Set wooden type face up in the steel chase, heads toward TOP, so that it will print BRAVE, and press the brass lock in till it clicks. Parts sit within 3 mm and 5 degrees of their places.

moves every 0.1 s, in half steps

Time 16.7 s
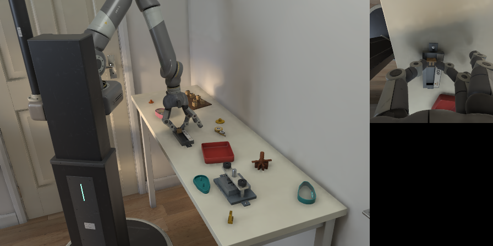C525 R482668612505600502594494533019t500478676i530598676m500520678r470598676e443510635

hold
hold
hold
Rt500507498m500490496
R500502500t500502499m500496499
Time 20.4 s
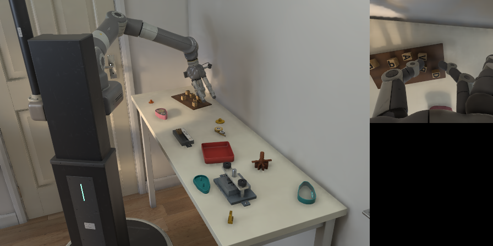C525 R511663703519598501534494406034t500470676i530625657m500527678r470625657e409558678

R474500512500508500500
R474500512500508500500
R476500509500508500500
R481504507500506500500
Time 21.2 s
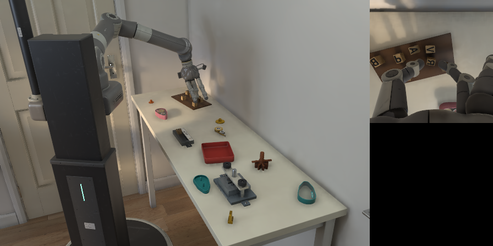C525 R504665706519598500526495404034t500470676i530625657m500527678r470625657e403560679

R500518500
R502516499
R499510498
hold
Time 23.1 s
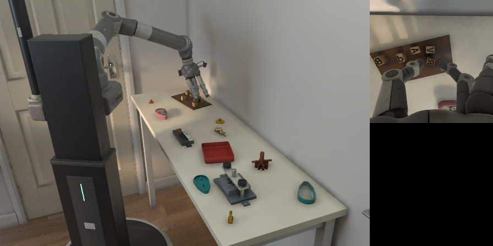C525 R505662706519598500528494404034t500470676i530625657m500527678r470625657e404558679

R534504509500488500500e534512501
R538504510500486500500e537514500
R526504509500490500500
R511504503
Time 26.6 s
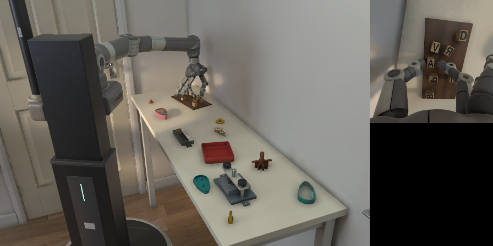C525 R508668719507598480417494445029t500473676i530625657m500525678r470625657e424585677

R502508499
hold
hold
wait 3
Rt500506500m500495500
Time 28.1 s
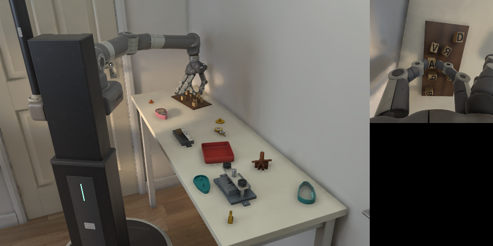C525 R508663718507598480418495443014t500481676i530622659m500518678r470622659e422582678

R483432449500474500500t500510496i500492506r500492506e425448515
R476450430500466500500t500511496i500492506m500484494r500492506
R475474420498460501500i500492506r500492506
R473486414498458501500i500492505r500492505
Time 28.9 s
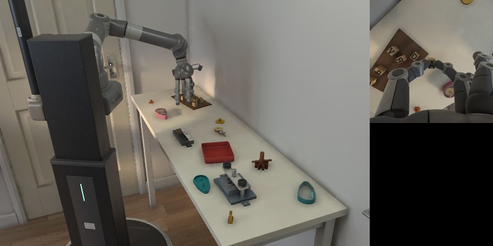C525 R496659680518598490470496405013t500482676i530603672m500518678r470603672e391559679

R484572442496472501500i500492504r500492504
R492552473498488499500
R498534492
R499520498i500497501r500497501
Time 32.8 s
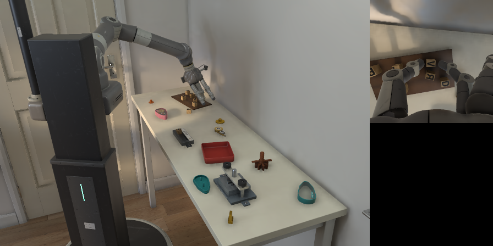C525 R511669709531595506535495406035t500470676i530625657m500528678r470625657e402565680

hold
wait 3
R500502500t500506500m500494500
hold
Rt500506500m500494500
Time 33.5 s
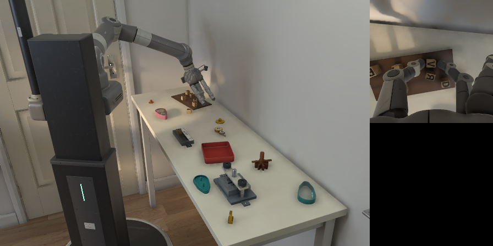C525 R511669709531595506535495406028t500473676i530625657m500524679r470625657e402565680

Rt500506500m500494500
R500500500t500506500m500494500
R500496500t500501499m500498499
R499480498t500504498i500498501m500493497r500498502
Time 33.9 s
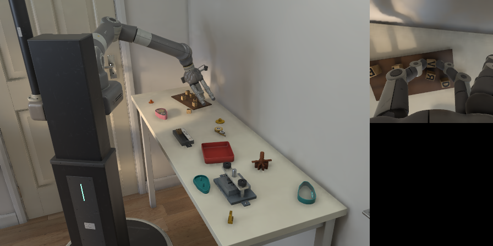C525 R511669709531595506535495406021t500477677i530625657m500521679r470625657e402565680

R498458494500496500500t500507497i500495505m500487495r500494505
R494438471500488500500t500510496i500493506m500484494r500493506e487444489
R487432441500476500500i500492506r500492506e484420482
R480450416500466500500t500510497i500492506r500492506
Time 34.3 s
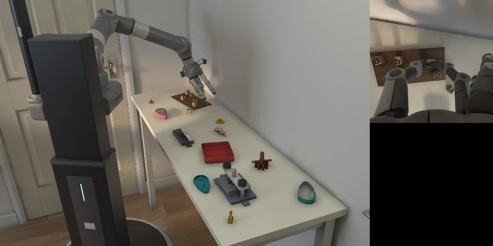C525 R510657702530595510544495411019t500478676i530618662m500520678r470618662e400552677

R474474403498460501500t500510497i500492506r500492506
R475490397498456501500i500492505r500492505
R475496399498456501500i500492505r500492505
R475498399499458502500i500492505r500492505e546430456
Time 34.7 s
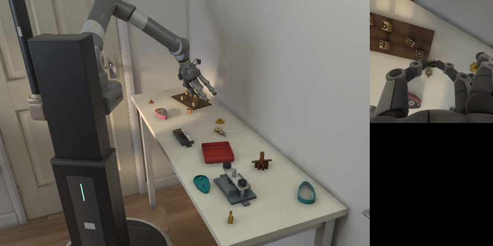C525 R504653680526595519571494429019t500478676i530608669m500520678r470608669e405531668

R475500399499458502500i500492505r500492505e549442455
R476502401498456501500i500492505r500492505e555448453
R477500396498454501500e559454452
R476500393501454502500e565460450
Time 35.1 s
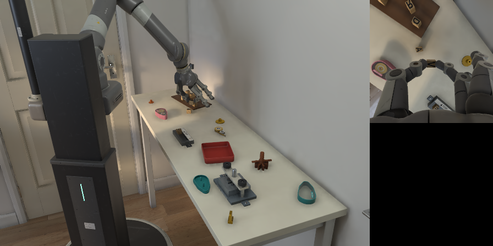C525 R498653658519595526590494457019t500478676i530600675m500520678r470600675e417518657

R472500387501452502500e570464445
R473500383498450501500
R472500381498448501500
R470500382499448502500
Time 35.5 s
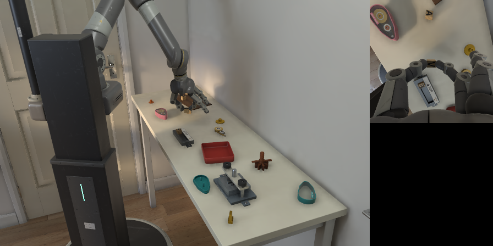C525 R491653632508595531600494493019t500478676i530598675m500520678r470598675e433511644

R473506383499450502500
R475514391498452501500
R480526416498462501500
R488536449499478502500
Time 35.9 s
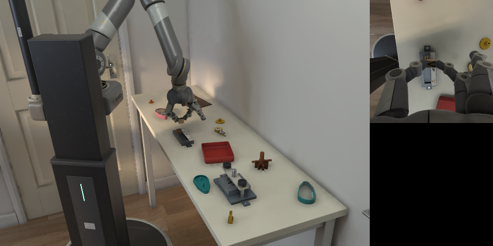C525 R485656609497595532596494528019t500478676i530598675m500520678r470598675e448511631

R495540476499490502500
R500538494
R499528498
R499516498
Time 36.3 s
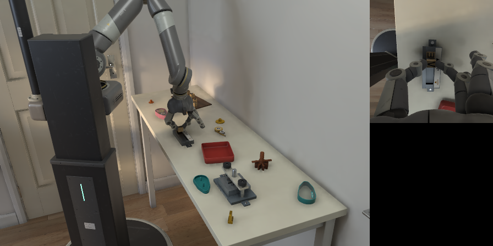C525 R485664606494595531595495532019t500478676i530598675m500520678r470598675e456517630

R500506500
R501502502
hold
hold
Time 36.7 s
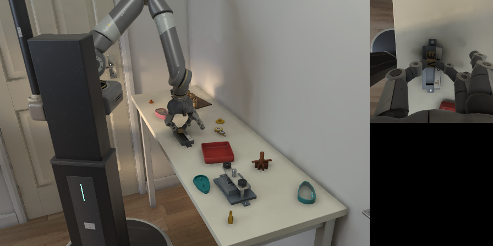C525 R485665606495595531595495532019t500478676i530598675m500520678r470598675e457518631

hold
R500502500
R498506501e502508508
R498508501
R500510500
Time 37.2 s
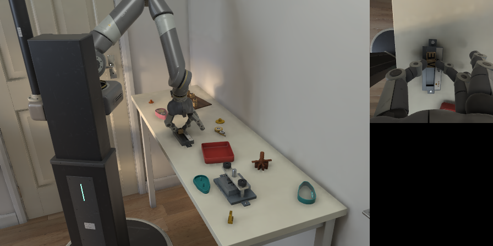C525 R484666606495595531595495532019t500478676i530598675m500520678r470598675e457519632

R500508500
R499504502
R497504505
R497504505
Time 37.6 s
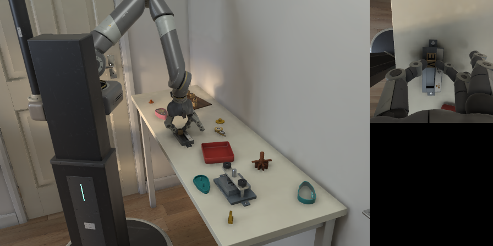C525 R484668607495595531595495532019t500478676i530598675m500520678r470598675e458520632

hold
hold
R500502500t500507498m500489496
Rt500502499m500496499
Rt500499500m500501500
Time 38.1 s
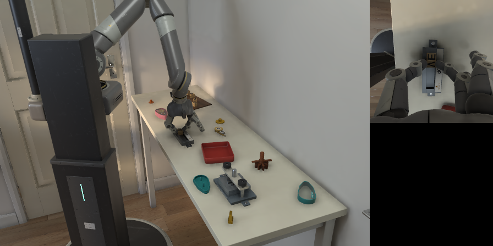C525 R484668607495595531595495532019t500477676i530598675m500520678r470598675e458521632

Rt500498500m500502500
Rt500497500m500503500
Rt500496500m500504500
R500492500t500494500i500513492m500506500r500513492
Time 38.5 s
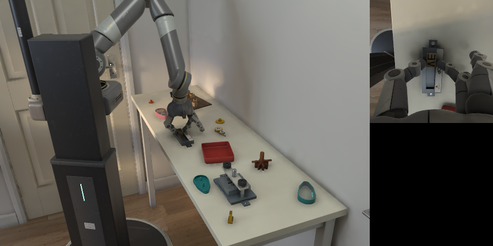C525 R484668607495595531595495532027t500474676i530599675m500524678r470599675e458521632

R501482502500502500500t500496500i500516490m500504500r500519488
R500472508i500516490r500519487
R502468520498504499500i500515489r500513491
R507470554493512498500i500511491r500509492e440460515
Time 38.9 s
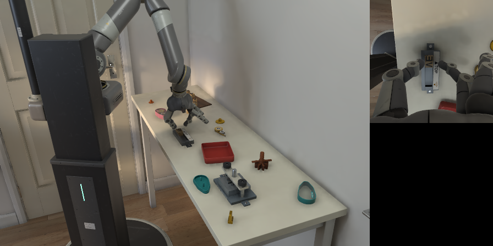C525 R485662611496595530596495529033t500471676i530618663m500527678r470619662e452516633

R512476586489520497500i500508493e423464528
R513486604484524496500r500504496e419474538
R516494614484524496500r500503498e421494552
R519498617485526498500i500501499
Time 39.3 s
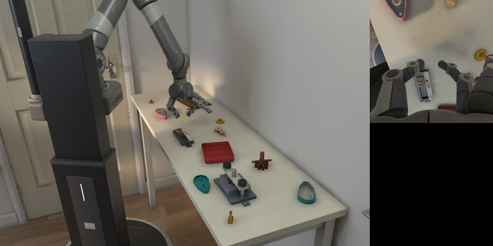C525 R489659634503598519599495511033t500471676i530624658m500527678r470625657e435511641

R517500618485526498500i500501499
R518500620485526498500
R518500620483528499500
R518508615485528500500e435578577
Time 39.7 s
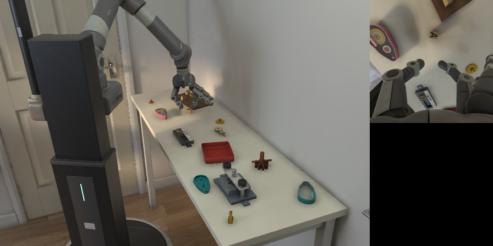C525 R493659660506600505599495491033t500471676i530625657m500527678r470625657e418521659

R515520602487524499500
R511526574492518500500
R507520538496508501500
R505512511500502500500
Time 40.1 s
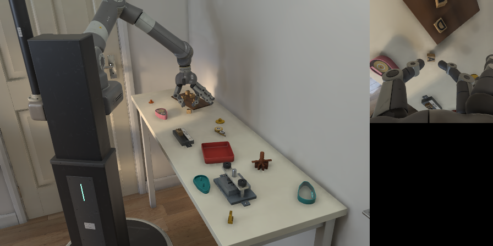C525 R495664674505600498598495481033t500471676i530625657m500527678r470625657e412536670

hold
hold
hold
hold
hold
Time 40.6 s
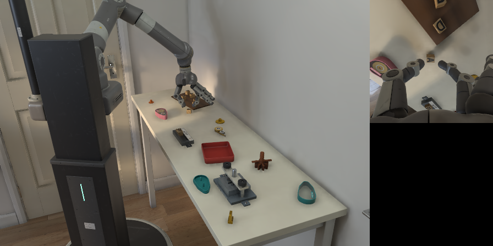C525 R495664674505600499598495481033t500471676i530625657m500527678r470625657e412536670

R500512500
R500522500
R500524500
R500518500
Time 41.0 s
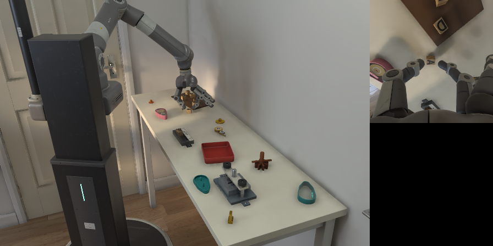C525 R495668674505600499598495481033t500471676i530625657m500527678r470625657e414538671

R499512498
R500508500
R500504500
hold
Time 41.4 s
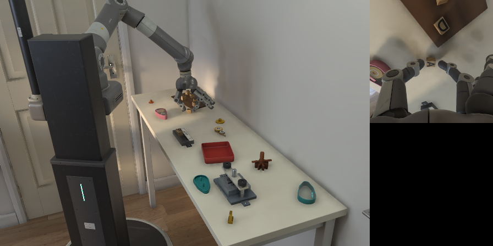C525 R495670674505600499598495481033t500471676i530625657m500527678r470625657e414539671

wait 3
Rt500505500m500494500
R500502500
Rt500505500m500494500
Rt500505500m500494500
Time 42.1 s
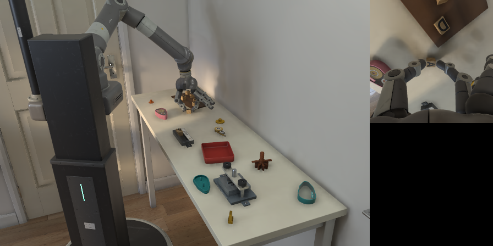C525 R495670674505600499598495481024t500475676i530625657m500522678r470625657e414539671

Rt500505500m500494500
R500498500t500501499m500498499
R500488500t500504498i500498502m500493497r500499501
R499476498t500507497i500493506m500488495r500495504
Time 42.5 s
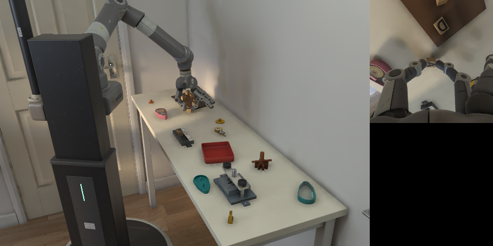C525 R495669674505600499598495481020t500476676i530624657m500520678r470625657e414539671

R498462492500498500500t500510497m500485494r500492507
R498454480500496500500i500492506r500492506
R493458446500488500500i500492506r500492506e495454476
R489466412500482500500i500492506r500492506
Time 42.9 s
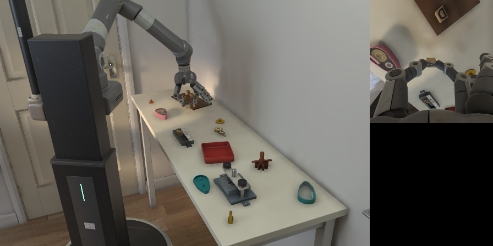C525 R494660665506600500599494488019t500477676i530614665m500519678r470615665e412531667

R487480389500478500500t500509497i500492505r500492505
R486494379498474501500i500492505r500492505
R485500375498472501500i500492505r500492505
R483500376498474501500i500492505r500492505e552454441
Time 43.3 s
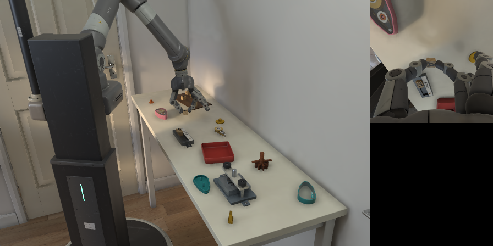C525 R490658638506600501600494508019t500477676i530605671m500519678r470605671e421517655

R485498373498474501500i500492505r500492505e553460439
R485500375499474502500i500493504r500494503e558462434
R487504381500474500500e561470430
R486510392500476500500e560480435
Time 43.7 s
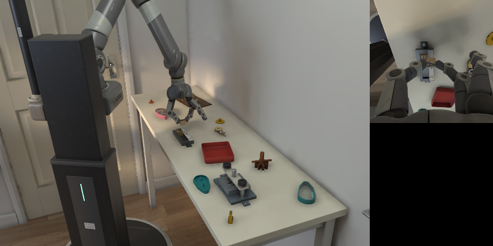C525 R487659611506600502596494527019t500477676i530598676m500519678r470598675e434508639

R489516424498484501500r500498501e551494454
R494522458498490501500e540506478
R499524484e527514494
R499520496
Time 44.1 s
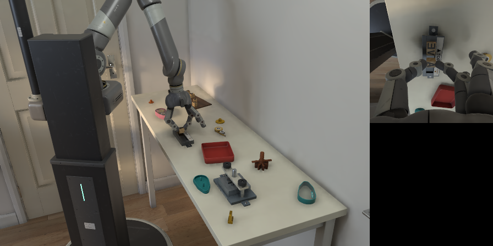C525 R486663603505600502594494534019t500477676i530597676m500519678r470597676e443508632

R500514500
R501508502
hold
hold
hold
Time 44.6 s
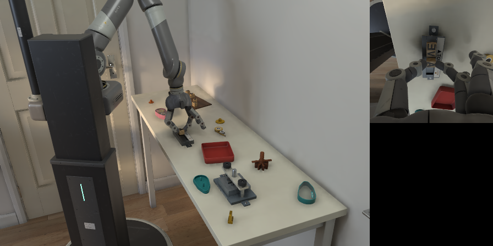C525 R486665603505600502594494534019t500477676i530597676m500519678r470596676e445510633

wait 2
R500502500
R499506502500498500500
R499510502
R500512500
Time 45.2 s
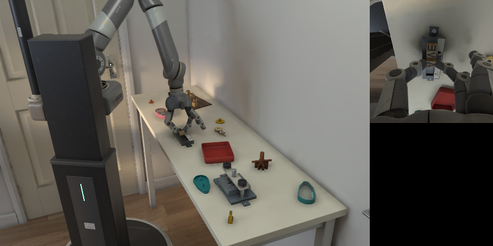C525 R486666603505600502594494534019t500477676i530597676m500519678r470596676e446510633

R500508500
R499504502
R499504504
R499504504
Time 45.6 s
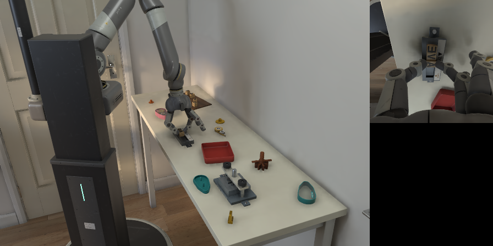C525 R486668604505600502594494534019t500477676i530597676m500519678r470596676e447512633

hold
hold
Rt500507497m500489496r500499500
R500502500t500502499m500496499r500499500
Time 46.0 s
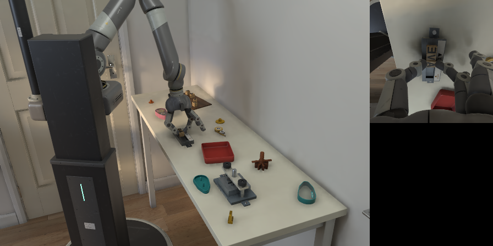C525 R486668604505600502594494534019t500477676i530597676m500519678r470596676e447512633

Rt500499500m500501500r500501500
Rt500498500m500502500r500501500
Rt500497500m500503500
R500498500t500496500m500504500
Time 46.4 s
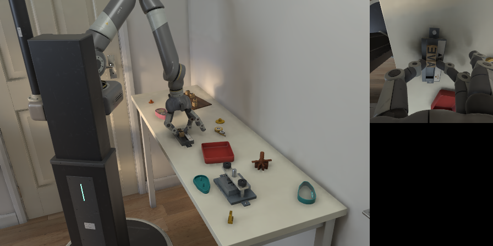C525 R486668604505600502594494534024t500475676i530597676m500522678r470597676e447512633

R498488501t500494500i500513492m500506500r500513492
R500476506500502500500t500496500i500517490r500516490
R504466530500514500500i500516490r500516490
R511464559500528500500i500516489r500516489
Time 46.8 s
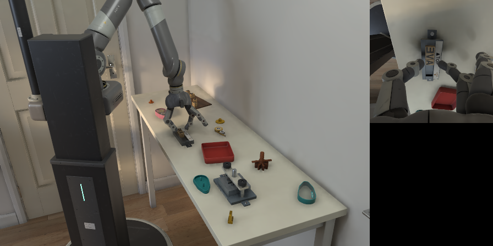C525 R486663606506600502595494530034t500470676i530612667m500527678r470610668e442509635

R516474587500540500500i500512491r500513491
R517486603500548500500i500509492r500510492e429534585
R519494611500554500500
R521498617500556500500i500503497
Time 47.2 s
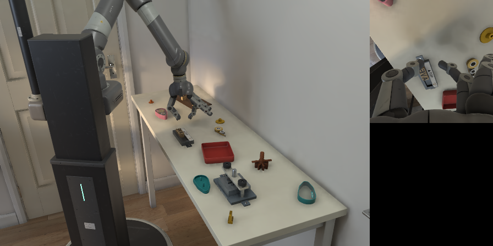C525 R490659628506600500600494495034t500470676i530621661m500528678r470622659e426515652

R522500621500558500500r500503497
R523500624500560500500i500505496
R523502624502560499500i500505496
R523502624502560499500e460576551
